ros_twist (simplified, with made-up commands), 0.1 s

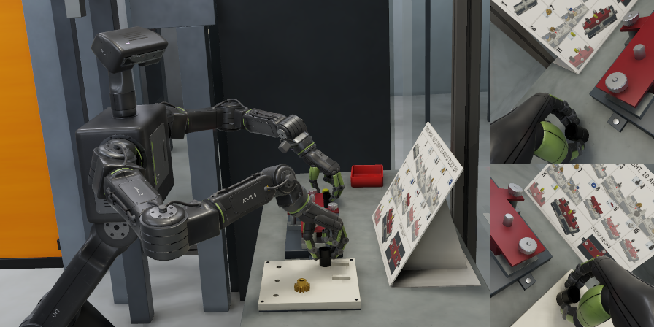R 514 -220 49, 0 0 -100, 94 35 1, 23, tips 15 27 124, 24 66 125, 6 65 125, -11 43 56, -22 42 51. L 522 223 31, 0 1 -100, -94 33 0, 23, tips 15 -27 124, 24 -67 125, 6 -65 125, -11 -43 56, -22 -42 51. Base. Camera 525 -1689 703, -12 95 -28, 99 10 -7

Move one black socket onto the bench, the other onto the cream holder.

right_twist: {linear: {x: 0.000, y: 0.000, z: 0.000}, angular: {x: 0.00, y: 0.00, z: 0.00}}
right_gripper: {position: 0.037}
right_thumb: {thumb_x: 0.009, thumb_y: -0.011, thumb_z: 0.000}
right_index: {index_x: -0.010, index_y: 0.017, index_z: 0.000}
right_middle: {middle_x: 0.000, middle_y: 0.017, middle_z: -0.001}
right_ring: {ring_x: 0.010, ring_y: -0.020, ring_z: 0.010}
right_little: {little_x: 0.003, little_y: -0.012, little_z: 0.044}
left_twist: {linear: {x: 0.000, y: 0.000, z: 0.000}, angular: {x: 0.00, y: 0.00, z: 0.00}}
left_gripper: {position: 0.036}
left_thumb: {thumb_x: -0.002, thumb_y: 0.018, thumb_z: -0.001}
left_index: {index_x: 0.000, index_y: 0.000, index_z: 0.000}
left_middle: {middle_x: 0.000, middle_y: -0.013, middle_z: -0.003}
left_ring: {ring_x: 0.000, ring_y: 0.010, ring_z: 0.030}
left_little: {little_x: 0.003, little_y: 0.021, little_z: 0.024}
cmd_vel: {linear: {x: 0.000, y: 0.000}, angular: {z: 0.00}}
